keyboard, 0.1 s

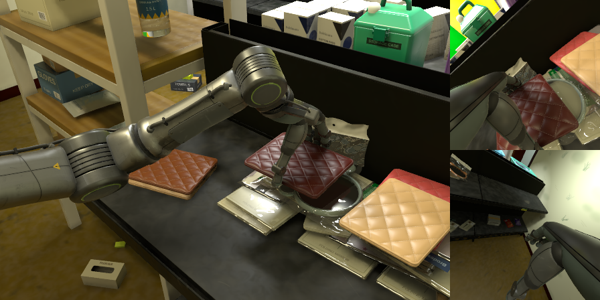R -77 290 -403, 0 100 0, 100 0 -4, 114, tips 18 -13 147, 25 124 148, 5 125 149, -15 125 145, -33 123 122. L 114 516 723, -4 100 -1, -68 -3 -73, 114, tips 18 23 142, 26 -134 144, 5 -131 146, -15 -132 141, -34 -122 123. Camera 629, -4 55 84, 100 7 0

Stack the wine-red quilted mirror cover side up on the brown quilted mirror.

L> a21 f2 w9 q1
